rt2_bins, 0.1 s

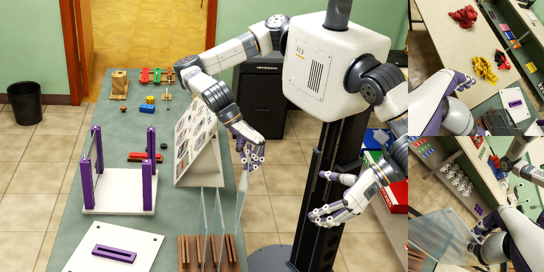R 428 116 333, 22 29 -93, -80 59 0, 0, tips 15 39 124, 23 51 125, 6 51 125, -10 42 56, -22 42 51. L 428 381 422, 36 -79 -49, -72 -57 39, 96, tips 15 12 123, 21 -106 124, 4 -106 125, -13 -107 122, -28 -104 102. Base. Camera 1145 944 1134, -47 -70 -54, -85 53 5

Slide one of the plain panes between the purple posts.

0 126 121 144 127 129 117 255 128 128 128 128 128 128 128 128 128 128 128 128 128 128 128 128 128 128 128 128 128 0 128 128 128 128 128 128 128 128 128 128 128 128 128 128 128 128 128 128
